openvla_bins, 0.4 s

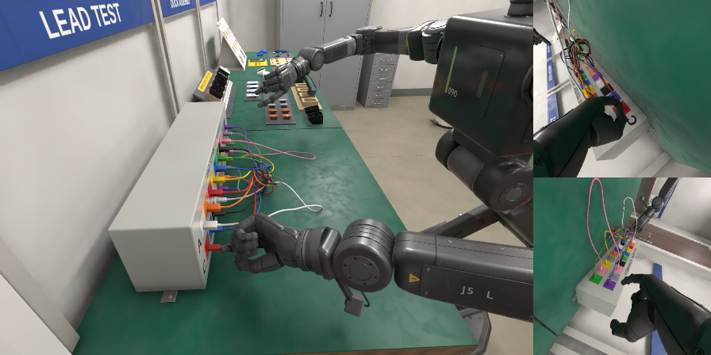R -26 -265 887, -93 31 17, 3 56 -83, 39, tips 15 21 124, 29 110 121, 6 40 64, -10 37 59, -22 37 55. L -70 141 447, -94 35 -4, 18 35 -92, 0, tips 33 -78 95, 28 -108 121, 5 -40 64, -10 -38 58, -22 -38 54. Base. Camera 431, -2 -83 -56

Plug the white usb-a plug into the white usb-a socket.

127 128 128 128 128 128 103 128 128 128 128 128 128 128 128 128 128 128 128 128 128 128 132 127 129 127 128 128 0 128 128 128 128 127 128 128 128 128 128 128 128 128 128 128 128 128 128
